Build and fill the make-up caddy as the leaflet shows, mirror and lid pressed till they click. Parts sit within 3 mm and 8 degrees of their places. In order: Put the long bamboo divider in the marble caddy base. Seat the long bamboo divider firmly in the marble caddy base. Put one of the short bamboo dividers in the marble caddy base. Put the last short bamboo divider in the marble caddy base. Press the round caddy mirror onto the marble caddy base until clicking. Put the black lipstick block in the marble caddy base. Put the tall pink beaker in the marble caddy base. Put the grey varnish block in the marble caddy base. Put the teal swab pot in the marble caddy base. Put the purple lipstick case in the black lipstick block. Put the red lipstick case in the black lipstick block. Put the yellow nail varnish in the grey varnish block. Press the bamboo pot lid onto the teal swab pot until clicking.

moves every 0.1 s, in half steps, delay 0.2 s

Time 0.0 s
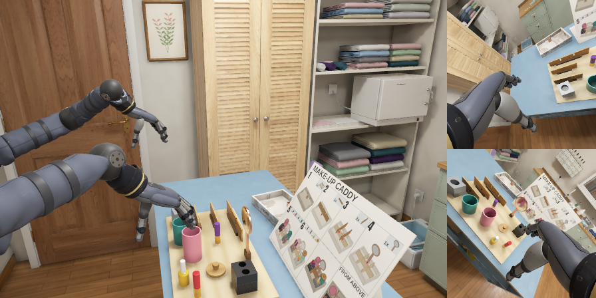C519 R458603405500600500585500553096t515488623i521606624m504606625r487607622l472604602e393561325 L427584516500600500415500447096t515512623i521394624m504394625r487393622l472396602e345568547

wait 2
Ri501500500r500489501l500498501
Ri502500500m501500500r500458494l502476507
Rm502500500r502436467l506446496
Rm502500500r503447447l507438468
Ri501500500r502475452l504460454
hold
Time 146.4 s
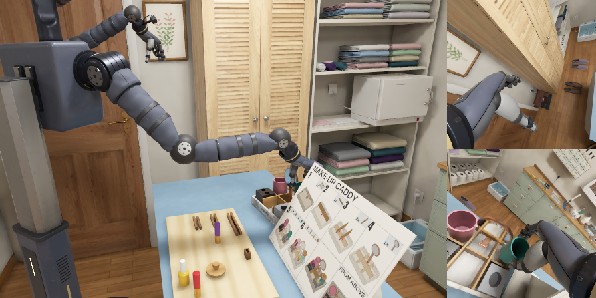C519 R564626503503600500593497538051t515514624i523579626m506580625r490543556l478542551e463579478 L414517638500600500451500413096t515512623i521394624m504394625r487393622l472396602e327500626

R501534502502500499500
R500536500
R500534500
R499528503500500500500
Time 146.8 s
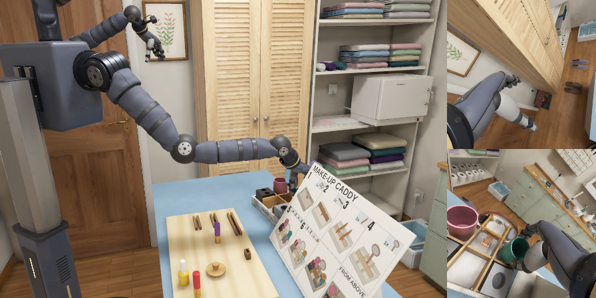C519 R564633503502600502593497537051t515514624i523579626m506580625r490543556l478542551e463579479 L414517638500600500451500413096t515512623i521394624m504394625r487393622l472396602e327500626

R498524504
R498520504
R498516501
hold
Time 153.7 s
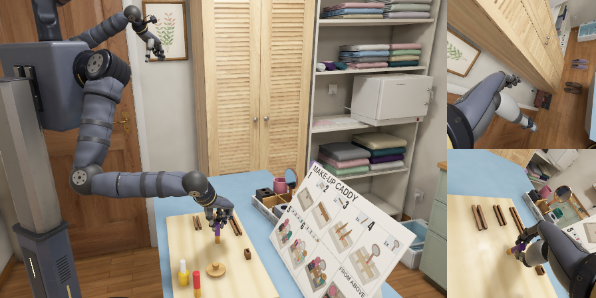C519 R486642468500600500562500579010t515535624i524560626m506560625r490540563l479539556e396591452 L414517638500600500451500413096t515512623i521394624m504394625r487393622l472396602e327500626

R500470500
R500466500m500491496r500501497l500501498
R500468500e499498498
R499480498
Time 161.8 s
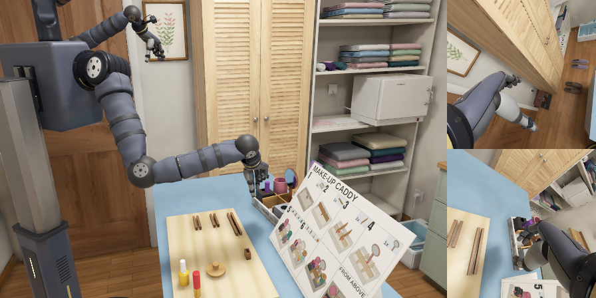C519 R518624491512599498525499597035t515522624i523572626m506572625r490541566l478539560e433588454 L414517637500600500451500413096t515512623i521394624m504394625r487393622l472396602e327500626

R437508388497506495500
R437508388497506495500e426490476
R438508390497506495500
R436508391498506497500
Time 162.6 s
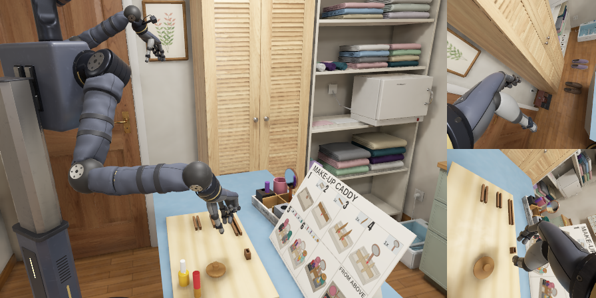C519 R489627438521598493535500594035t515522624i523572626m506572625r490541566l478539560e398582438 L414517638500600500451500413096t515512623i521394624m504394625r487393622l472396602e327500626

R444508403498504497500e475478483
R452512417498504497500e483482485
R468520445e493492493
R483526473
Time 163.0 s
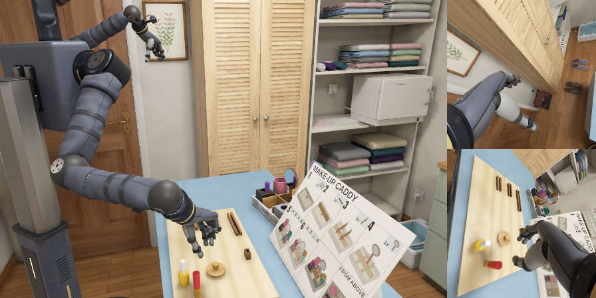C519 R478628418523597491538499593035t515522624i523572626m506572625r490541566l478539560e393579436 L414517638500600500451500413096t515512623i521394624m504394625r487393622l472396602e327500626

R496518490
hold
hold
R498500501
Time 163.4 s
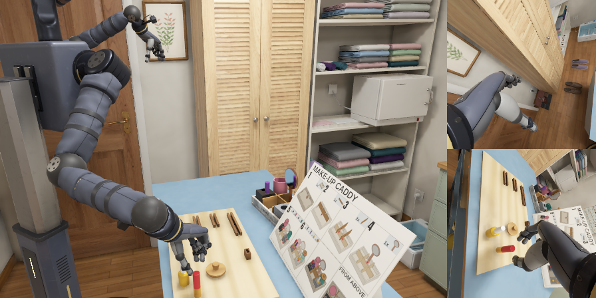C519 R474632410524597491539499592035t515522624i523572626m506572625r490541566l478539560e393578435 L414517638500600500451500413096t515512623i521394624m504394625r487393622l472396602e327500626

hold
hold
hold
R500512500
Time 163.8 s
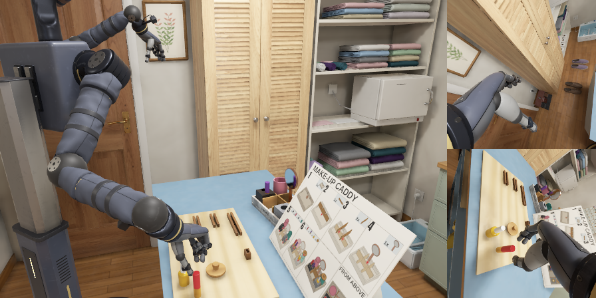C519 R474633410524597490539500592035t515522624i523572626m506572625r490541566l478539560e392578435 L414517638500600500451500413096t515512623i521394624m504394625r487393622l472396602e327500626

R499526503
R499534503
R500534500t500505500i500495500m500496500
R500530500t500512500i500487500m500489500
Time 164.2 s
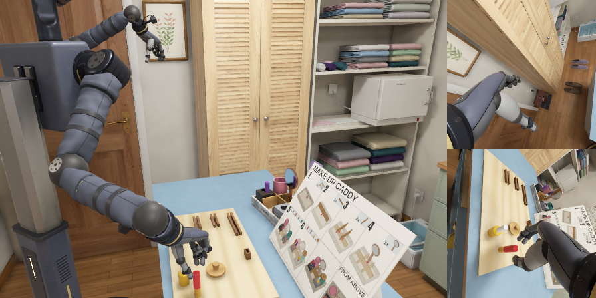C519 R473637410524597490539500592035t515522624i523572626m506572625r490541566l478539560e393579436 L414517638500600500451500413096t515512623i521394624m504394625r487393622l472396602e327500626

R498524501t500512500i500487500m500489500
R500512500t500511500i500493499m500489500
R500504500t500503500i500495499m500495500
Rt501502499m500499499
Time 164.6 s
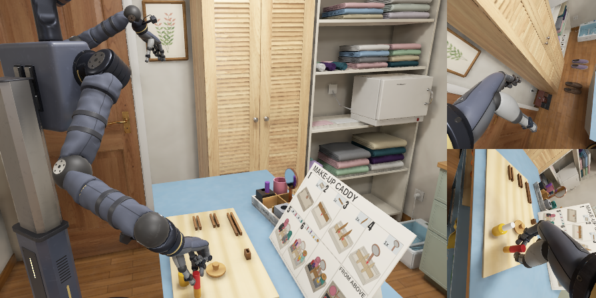C519 R473642410524597490539500592015t515532625i524560626m506562625r490541566l478539560e395580436 L414517638500600500451500413096t515512623i521394624m504394625r487393622l472396602e327500626

Rt501510496i499494498m500496497r500500498l501500498
Rt502516494i499493497m499494496r500500497
Rl501500497
Ri499493498m499493497r500500497
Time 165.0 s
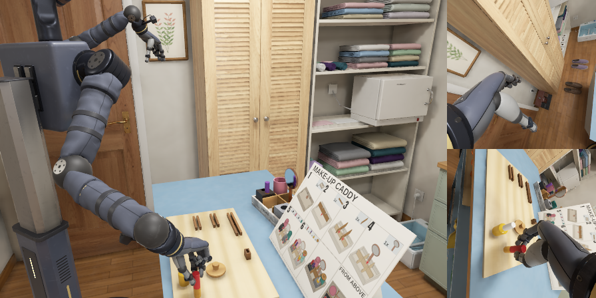C519 R473643410524597490539500592011t515533624i524558625m506561625r490541564l479539558e395580437 L414517638500600500451500413096t515512623i521394624m504394625r487393622l472396602e327500626

Rr500500497l500500498
R500496500l500500498
R500482500t501513496i498493498r500500497l500500498
R500470500
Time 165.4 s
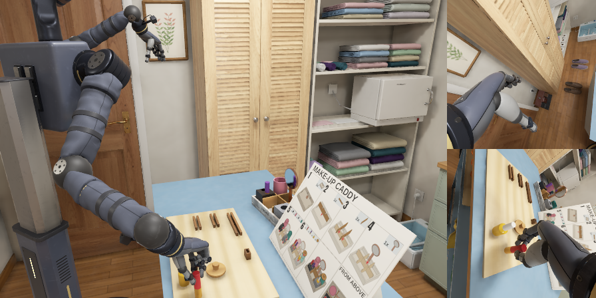C519 R473643411524597490539500592010t515534623i524557625m505561625r490540561l479540556e395580437 L414517638500600500451500413096t515512623i521394624m504394625r487393622l472396602e327500626

R500466500r500500497l500501498
R500470500e493498500
R498482501
R498494501500500500500r499501498l500501498
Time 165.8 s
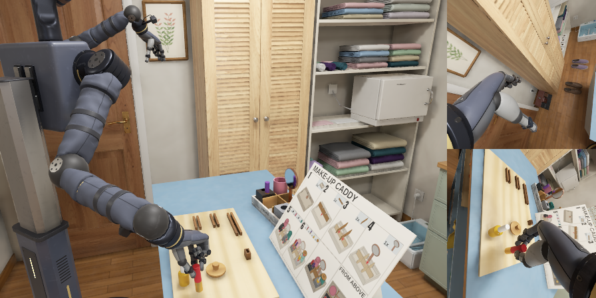C519 R474636410524597490539500592010t515534624i524557625m505561625r491540559l479540554e393578435 L414517638500600500451500413096t515512623i521394624m504394625r487393622l472396602e327500626

hold
hold
R500480500r500502499l500501499
R503454505
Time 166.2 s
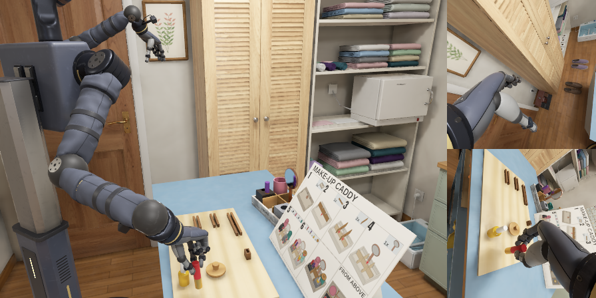C519 R473635411524597490539500592010t515534624i524557625m505561625r490541556l478541551e393579436 L414517638500600500451500413096t515512623i521394624m504394625r487393622l472396602e327500626

R510428520
R517412539500502500500
R532418570499504498500e492502505
R545434594498506497500t500515495i498492497m501492497e503516517
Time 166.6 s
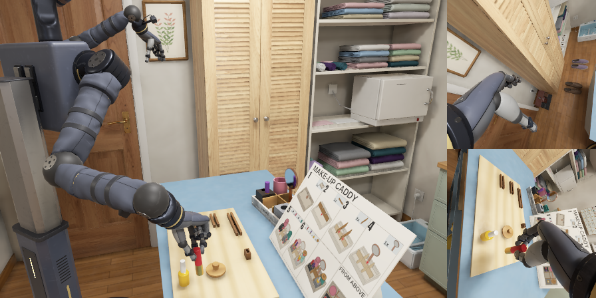C519 R476621415524597490540500592010t515534624i524557625m505561625r490543556l478542551e390575433 L414517637500600500451500413096t515512623i521394624m504394625r487393622l472396602e327500626

R552452609500508496500t500516495m501491497e513522520
R555462614501508497500e523524518
R556468616501508497500t502516495e535526518
R556470616500506496500e543526520
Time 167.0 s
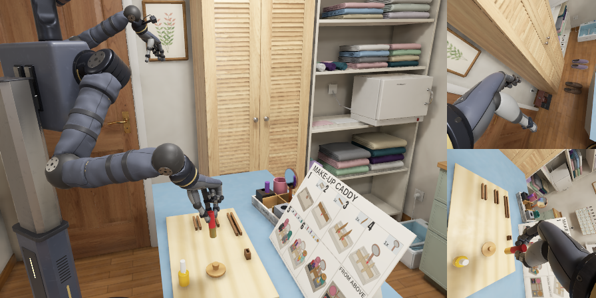C519 R484610434525596487544500590010t514534624i524557625m507561625r490543556l478542551e390578436 L414517638500600500451500413096t515512623i521394624m504394625r487393622l472396602e327500626

R554472617500506496500e552526522
R554476617500508496500e561526526
R554480620501508497500e569528530
R554484620499506498500
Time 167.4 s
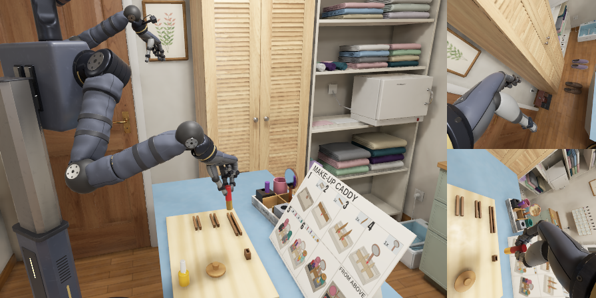C519 R498603463527595485549500587010t514534624i524557625m507561625r490543556l478542551e403585442 L414517637500600500451500413096t515512623i521394624m504394625r487393622l472396602e327500626

R554490620498506497500
R554496620500508496500
R554502620500508496500
R554506620500506496500
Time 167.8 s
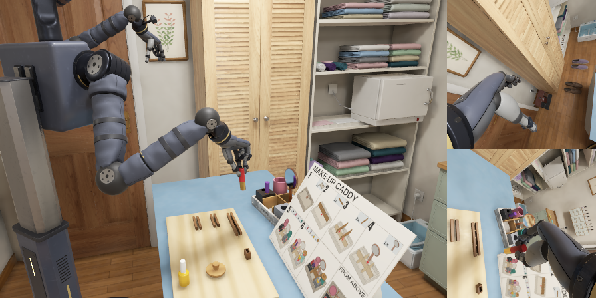C519 R508601486528594482553500585010t514534624i524557625m507561625r490543556l478542551e416589448 L414517638500600500451500413096t515512623i521394624m504394625r487393622l472396602e327500626

R552508621500506496500t503516494m499490495e571510569
R551514619501506497500e565506573
R549524611501506497500e552504576
R543532598500506496500e537504571
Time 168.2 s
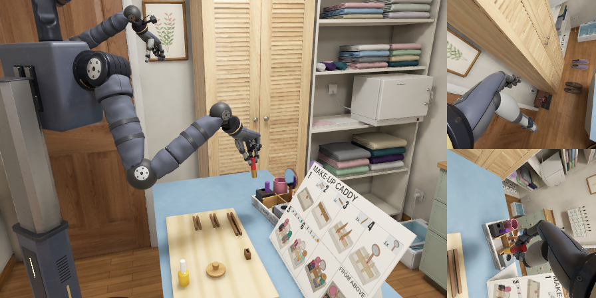C519 R520602512529594480558499581010t514534624i524557625m507561625r490543556l478542551e432593463 L414517638500600500451500413096t515512623i521394624m504394625r487393622l472396602e327500626

R531538572498504497500e525500543
R520542547499502498500e521490503
R513546528e518486479
R506550517e513488475
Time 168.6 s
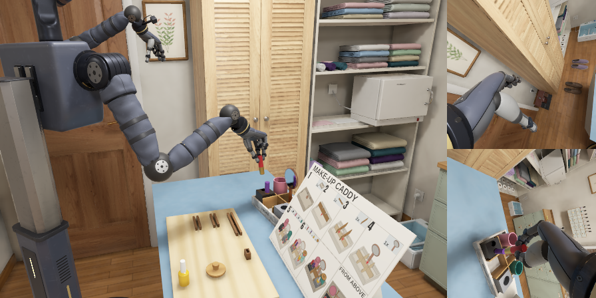C519 R528609531530593478561499579010t514534624i524557625m506561625r490543556l478542551e442593477 L414517638500600500451500413096t515512623i521394624m504394625r487393622l472396602e327500626

R505552511503500501500e508490479
R503550508e506490480
R500546504e506492480
R499538503e507494484
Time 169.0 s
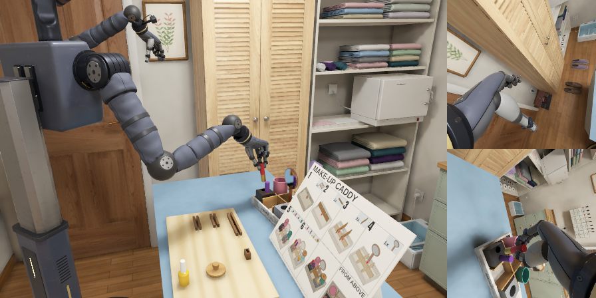C519 R530619535530593478562499579010t514534624i524557625m506561625r490543556l478542551e446590473 L414517637500600500451500413096t515512623i521394624m504394625r487393622l472396602e327500626

R500522500e504496491
hold
hold
hold
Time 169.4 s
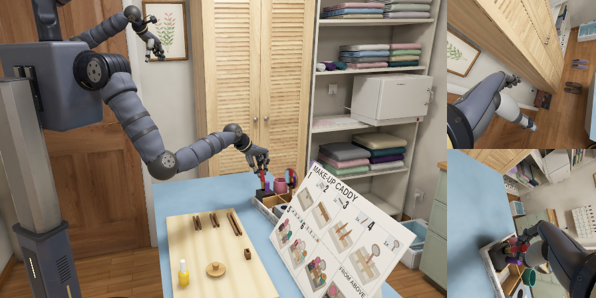C519 R530626536530593478561498579010t514534624i524557625m506561625r490543556l478542551e447589470 L414517638500600500451500413096t515512623i521394624m504394625r487393622l472396602e327500626

Rt504516495
hold
hold
R500504500499500498500e501496494
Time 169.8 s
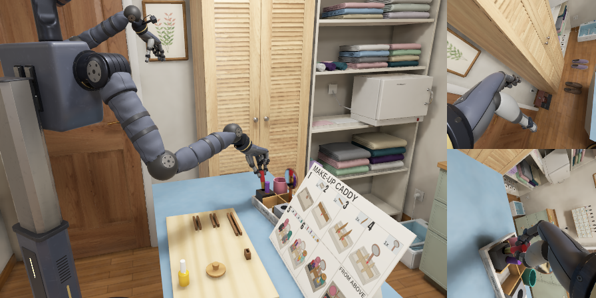C519 R530626536530593478561498579010t515534624i524557625m506561625r490543556l478542551e447589470 L414517638500600500451500413096t515512623i521394624m504394625r487393622l472396602e327500626

R500508500501500497500e504494491
R500510500e504494491
R500508500e503496493
R498504501t501517494
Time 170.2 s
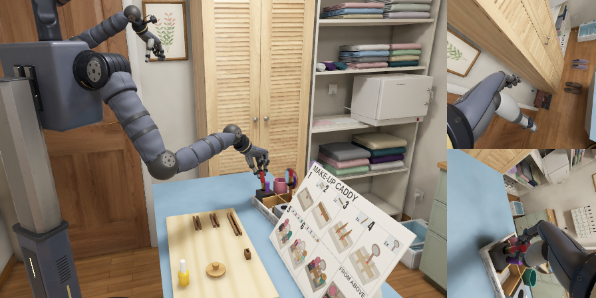C519 R530628536531593479561497579010t516534624i524557625m506560624r490543556l478542551e447588468 L414517638500600500451500413096t515512623i521394624m504394625r487393622l472396602e327500626

R497500502500498500500
R497500502501498502500e496504505
R500502500503500505500e493508511
R506504494510502512500e495508515
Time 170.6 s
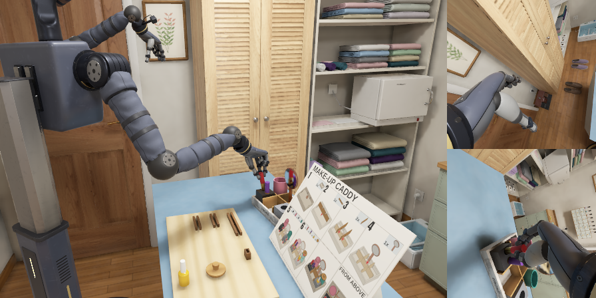C519 R530628536531593479561498579010t515534624i524557625m506560624r490543556l478542551e447588468 L414517638500600500451500413096t515512623i521394624m504394625r487393622l472396602e327500626

R514508489514500519500e501506516
R514514489514500519500e502504515
R511518491513500513500e501502513
R506520494507500507500e498502508
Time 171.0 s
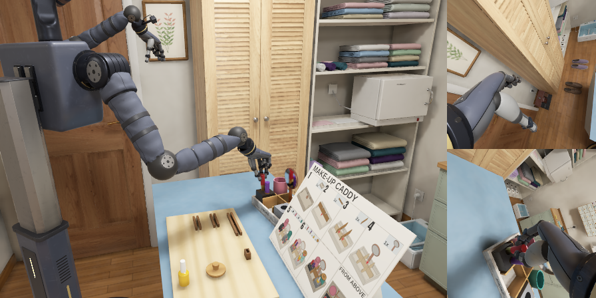C519 R531630535519597487561498579010t515534624i524557625m506560624r490543556l478542551e447589472 L414517638500600500451500413096t515512623i521394624m504394625r487393622l472396602e327500626

R501520497
R498512501
R498504501
hold
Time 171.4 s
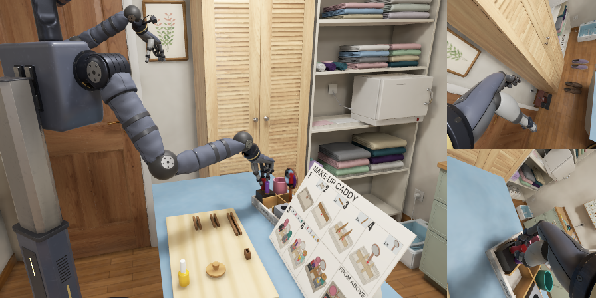C519 R532634534516598490561498579010t515534624i524557625m506560624r490543556l478542551e447590473 L414517638500600500451500413096t515512623i521394624m504394625r487393622l472396602e327500626

hold
R499500498
R496500498
hold
R497500499
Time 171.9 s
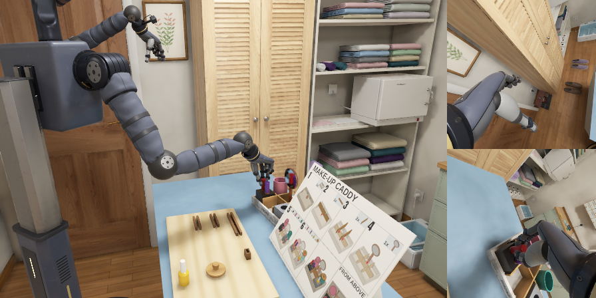C519 R532634534516598490561498579010t515534624i524557625m506560624r490543556l478542551e446590473 L414517638500600500451500413096t515512623i521394624m504394625r487393622l472396602e327500626

hold
hold
Rt501512496i499495498m500493497
Rt500504499i500498499m500498499
Rt500499500i500501500m500501500
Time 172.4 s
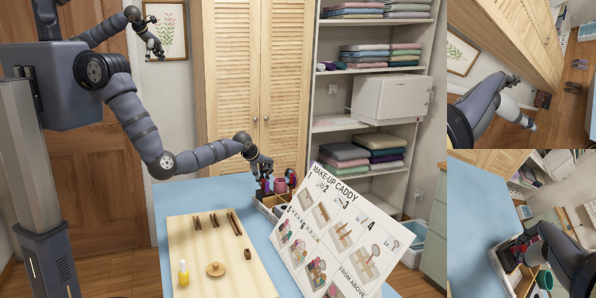C519 R531634534516598490561498579010t515534624i524557625m506560624r490543556l478542551e446590472 L414517638500600500451500413096t515512623i521394624m504394625r487393622l472396602e327500626

Rt500498500i500502500m500502500
Rt500497500i500503500m500503500
Rt500496500i500504500m500504500
R500498500t500492500i500511500m500509500r500498504l501498502
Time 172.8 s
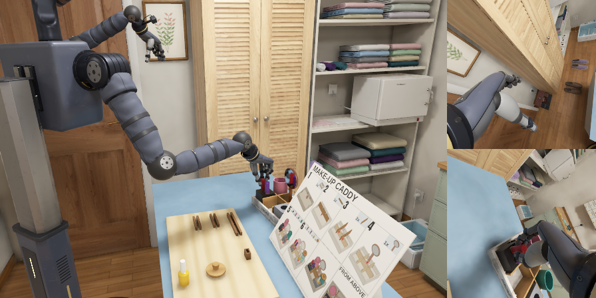C519 R531634534516598490561498579014t515532624i524559625m506563625r490543556l478542551e446590472 L414517638500600500451500413096t515512623i521394624m504394625r487393622l472396602e327500626

Rm500506500r500499504l500499503
Rr500498507l500499504
Rl500499503
Rr500500504l501497504
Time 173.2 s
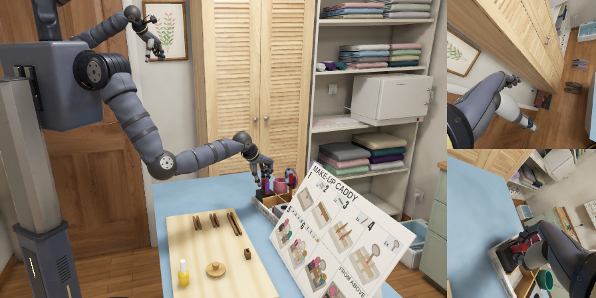C519 R531634534516598490561498579030t515524624i524569625m506570625r490541559l478541553e446590472 L414517638500600500451500413096t515512623i521394624m504394625r487393622l472396602e327500626

Rr500500502l501498503
R500496500r500500502l501500504
R500480500r500500502l500500502
R497462495r500500502
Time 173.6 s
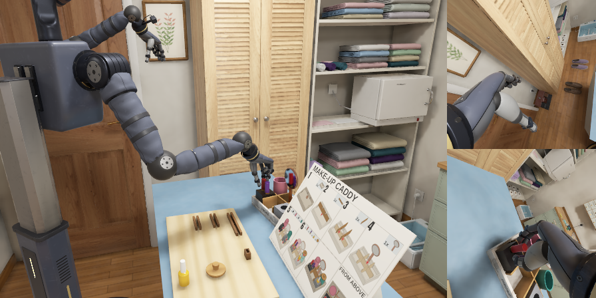C519 R531634534516598490561498579032t515523624i524570625m506570625r490541564l479539558e446590472 L414517638500600500451500413096t515512623i521394624m504394625r487393622l472396602e327500626

R481452474l500500501
R462452451502500503500
R443466425503500505500
R431484404504500507500e433494417
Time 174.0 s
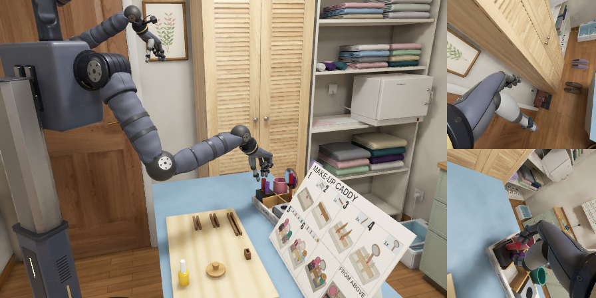C519 R529626530516598490561498579032t515523624i524570625m506570625r490541566l479539560e445589469 L414517638500600500451500413096t515512623i521394624m504394625r487393622l472396602e327500626

R427494395504500507500e422488414
R429498394501500506500e418484422
R430504393501500506500e413478429
R432506392501500506500e412472435
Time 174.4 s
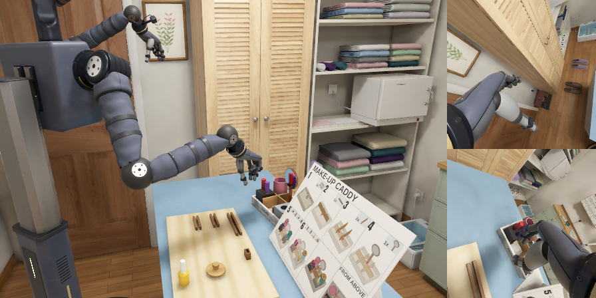C519 R513622507512599493562498579032t515523624i524570625m506570625r490541566l479539560e428587449 L414517637500600500451500413096t515512623i521394624m504394625r487393622l472396602e327500626

R434506391503500505500e412466442
R435508389503500505500e414464450
R435510389501500506500e417460458
R435510389501500506500
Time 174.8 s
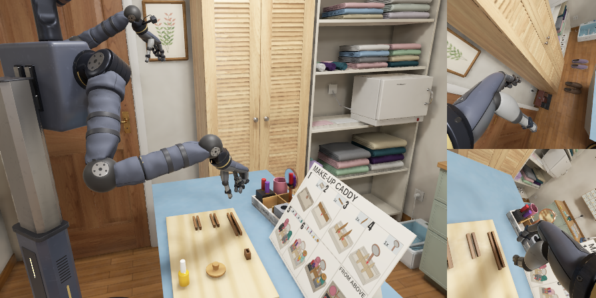C519 R498623483509600496562498579032t515523624i524570625m506570625r490541566l479539560e408580436 L414517638500600500451500413096t515512623i521394624m504394625r487393622l472396602e327500626

R437510388501500506500
R438510390503500505500
R438510390502500503500
R438510390502500503500
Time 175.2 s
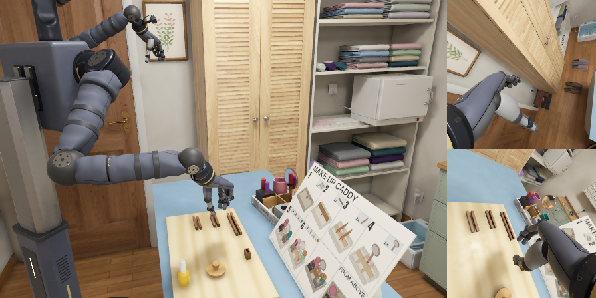C519 R484625459505600497562499579032t515523624i524570625m506570625r490541566l479539560e392571429 L414517638500600500451500413096t515512623i521394624m504394625r487393622l472396602e327500626

R438510390501500506500
R439510392501500506500e467480497
R444510400e476502510
R452514417502500503500e488508510
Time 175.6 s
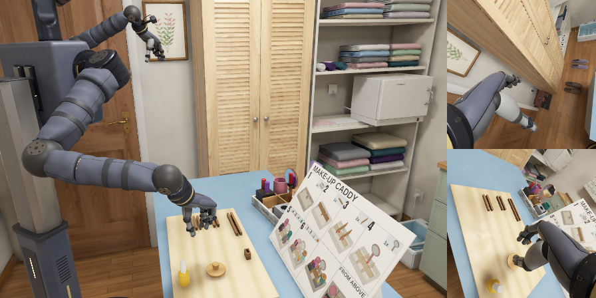C519 R473627438502600499562500579032t515523624i524570625m506570625r490541566l479539560e384566428 L414517638500600500451500413096t515512623i521394624m504394625r487393622l472396602e327500626

R470522448e499506506
R484526475
R495518492
R499508498
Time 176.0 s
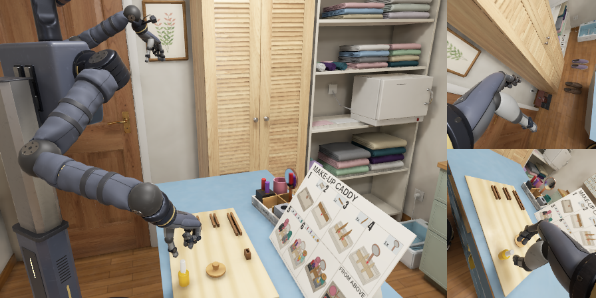C519 R464631422501600501562499579032t515523624i524570625m506570625r490541566l479539560e381566429 L414517638500600500451500413096t515512623i521394624m504394625r487393622l472396602e327500626

hold
hold
hold
hold
hold
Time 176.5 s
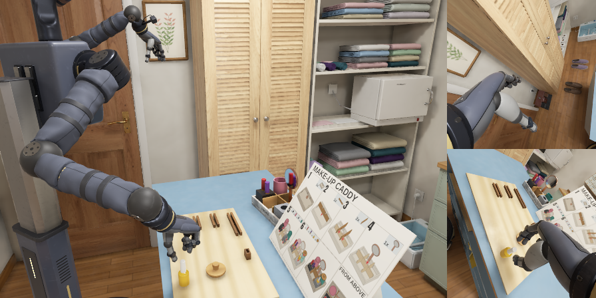C519 R464632422500600500562500579032t515523624i524570625m506570625r490541566l479539560e381567429 L414517638500600500451500413096t515512623i521394624m504394625r487393622l472396602e327500626

R500514500
R501528502
R501536502
R501538502t500503500i500497500m500497500
R501534502t500504500i500496500
